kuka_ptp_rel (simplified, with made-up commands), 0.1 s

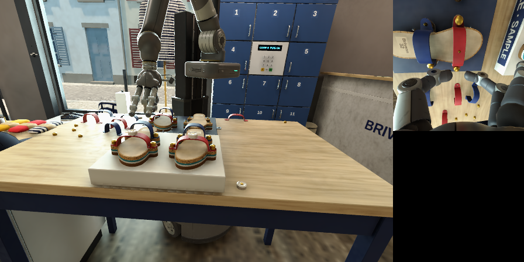R joints 86 30 -3 131 21 17 -68, 94 -423 74, 9 -10 -99, 65 -75 13, 24, tips 0 -25 158, 30 125 157, 0 23 161, -30 124 157. Torso joints 852. Base. Camera 757 -825 284, -65 67 -36, 71 70 3

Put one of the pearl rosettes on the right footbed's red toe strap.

PTP_REL {A1 -2.78, A2 -1.93, A3 -1.98, A4 -0.24, A5 -2.03, A6 2.64, A7 1.83}
GRIP(25.5)
